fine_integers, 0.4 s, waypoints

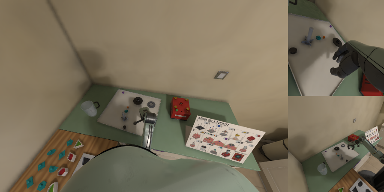R 460 -227 120, 1 -2 -100, 96 -28 2, 32, tips 19 30 148, 31 82 150, 8 81 150, -14 48 80. Base. Head -29 49. Camera 98 -37 893, 57 -31 -76, -48 -88 0
45959,-22660,11950,25013,18658,38,3243,1925,3026,14847,3090,8210,15030,768,8148,15012,-1359,4821,7970,0,0,0,-4991,8607

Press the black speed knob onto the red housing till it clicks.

48651,-13528,9424,20390,23791,100,3260,1947,3107,14831,3090,8223,15031,766,8153,15009,-1356,4804,7966,3,0,-2,-4989,8607
